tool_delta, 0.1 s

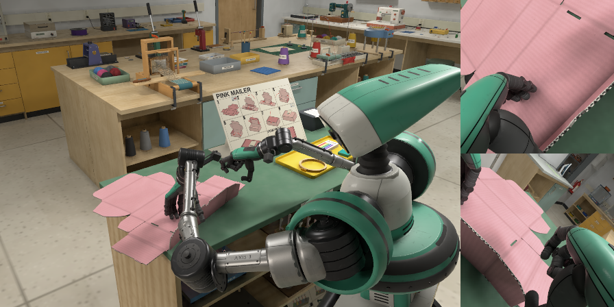R 15 655 1197, -29 95 11, -91 -31 28, 29, tips 16 17 107, 16 77 107, 6 44 74, -10 40 66, -22 39 59. L -122 700 1030, 22 95 -22, 66 -31 -68, 96, tips 15 15 122, 21 -107 124, 4 -103 125, -12 -109 121, -28 -106 101. Base. Camera 734, 0 43 90, 100 0 0

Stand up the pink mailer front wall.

R505503529500500501499t500500500i500500500m500500500r500500500l500500500 L498495513495500500500t500499500i500500500m499473493r500500500l500500500 B500500500
